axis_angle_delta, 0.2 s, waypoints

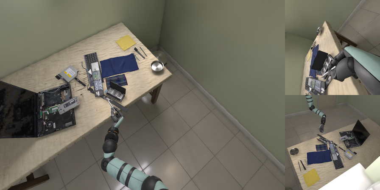R 521 4 838, 99 -9 -7, -11 -82 -56, 0, tips 16 39 124, 21 53 125, 5 53 125, -12 43 55, -28 40 51. Base. Camera 246 -34 1576, 30 -22 -93, -59 -81 0

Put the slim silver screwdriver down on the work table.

position: -0.3 2.2 -1.0; thumb: 0.2 1.2 -0.4; index: 0.0 -0.8 -0.3; middle: 0.0 -0.6 -0.3; ring: 0.0 0.0 0.0; little: 0.0 0.0 0.0
